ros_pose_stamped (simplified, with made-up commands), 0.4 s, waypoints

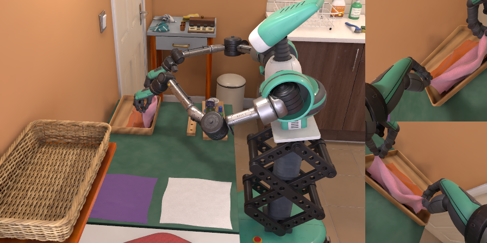R 648 -223 889, 11 0 -99, 98 19 11, 0, tips 16 45 122, 23 56 125, 6 59 124, -10 43 56, -22 42 51. L 666 -29 887, 11 -1 -99, -98 19 -10, 0, tips 14 -41 124, 25 -48 125, 6 -52 123, -10 -43 56, -22 -41 51. Base. Camera 336 1531 1782, 8 -85 -52, -100 -9 1
right_pose: {position: {x: 0.6480, y: -0.2231, z: 0.8885}, orientation: {x: 0.634, y: 0.772, z: 0.036, w: 0.040}}
right_gripper: {position: 0.0000}
right_thumb: {thumb_x: 0.0159, thumb_y: 0.0449, thumb_z: 0.1218}
right_index: {index_x: 0.0231, index_y: 0.0563, index_z: 0.1248}
right_middle: {middle_x: 0.0058, middle_y: 0.0591, middle_z: 0.1235}
right_ring: {ring_x: -0.0101, ring_y: 0.0432, ring_z: 0.0558}
right_little: {little_x: -0.0219, little_y: 0.0419, little_z: 0.0507}
left_pose: {position: {x: 0.6665, y: -0.0288, z: 0.8874}, orientation: {x: -0.635, y: 0.771, z: -0.035, w: 0.039}}
left_gripper: {position: 0.0000}
left_thumb: {thumb_x: 0.0140, thumb_y: -0.0415, thumb_z: 0.1237}
left_index: {index_x: 0.0252, index_y: -0.0484, index_z: 0.1251}
left_middle: {middle_x: 0.0060, middle_y: -0.0524, middle_z: 0.1232}
left_ring: {ring_x: -0.0104, ring_y: -0.0428, ring_z: 0.0558}
left_little: {little_x: -0.0219, little_y: -0.0415, little_z: 0.0512}
base: {forward: 0.0000, left: 0.0000, turn_left: 0.000}

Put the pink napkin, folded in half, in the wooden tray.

right_pose: {position: {x: 0.6861, y: -0.2235, z: 0.8634}, orientation: {x: 0.630, y: 0.775, z: 0.025, w: 0.035}}
right_thumb: {thumb_x: 0.0170, thumb_y: 0.0538, thumb_z: 0.1183}
right_index: {index_x: 0.0220, index_y: 0.0489, index_z: 0.1220}
right_middle: {middle_x: 0.0057, middle_y: 0.0547, middle_z: 0.1216}
right_ring: {ring_x: -0.0102, ring_y: 0.0429, ring_z: 0.0558}
right_little: {little_x: -0.0214, little_y: 0.0415, little_z: 0.0509}
left_pose: {position: {x: 0.6982, y: -0.0275, z: 0.8637}, orientation: {x: -0.635, y: 0.771, z: -0.029, w: 0.031}}
left_thumb: {thumb_x: 0.0171, thumb_y: -0.0564, thumb_z: 0.1178}
left_index: {index_x: 0.0212, index_y: -0.0394, index_z: 0.1212}
left_middle: {middle_x: 0.0058, middle_y: -0.0494, middle_z: 0.1220}
left_ring: {ring_x: -0.0102, ring_y: -0.0425, ring_z: 0.0558}
left_little: {little_x: -0.0212, little_y: -0.0407, little_z: 0.0515}
